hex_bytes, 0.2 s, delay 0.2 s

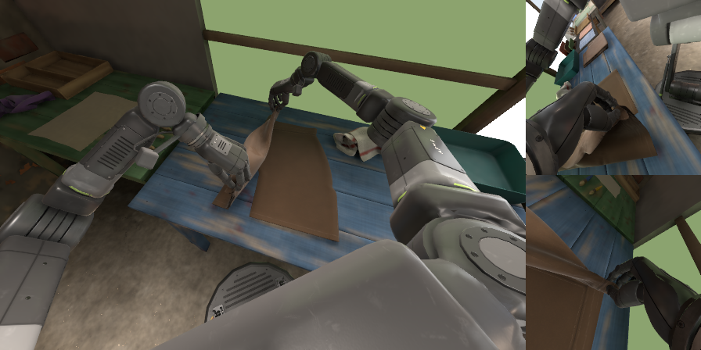R 75 456 637, 3 99 10, -90 -2 44, 0, tips 20 47 120, 26 62 126, 3 60 125, -12 55 122, -28 56 109. L -67 385 234, 1 100 -1, -97 1 25, 0, tips 21 -49 120, 23 -61 127, 4 -55 124, -13 -51 122, -27 -54 109. Base. Head -22 52. Camera 1334, 2 83 56, 100 -3 0

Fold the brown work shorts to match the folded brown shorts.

7FA7FE806800800800FFF8008008008008008008008008008008008008008008007F97FD802800800800FFF8008008008008008008008008008008008008008008006DB65184C800800
